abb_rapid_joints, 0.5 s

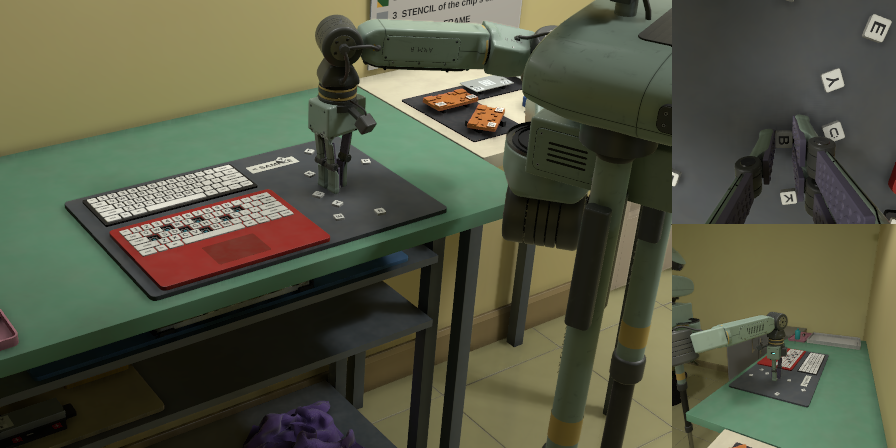R joints 73 103 -78 115 -73 95 -119, 640 -100 26, 0 -1 -100, 29 96 -1, 14. Torso joints 572. Base. Camera -258 1358 877, 46 -75 -48, -84 -54 3
MoveAbsJ [73.2,103.4,-78.0,115.2,-72.9,95.1,-118.9], vmax, fine, tool0;
g_MoveTo 14.4;
Set_torso [572.0];
Set_base [0.0,0.0,0.0];

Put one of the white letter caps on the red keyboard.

MoveAbsJ [72.1,105.8,-75.5,113.5,-69.8,96.5,-115.3], vmax, fine, tool0;
g_MoveTo 9.8;
Set_base [-0.1,0.0,0.0];
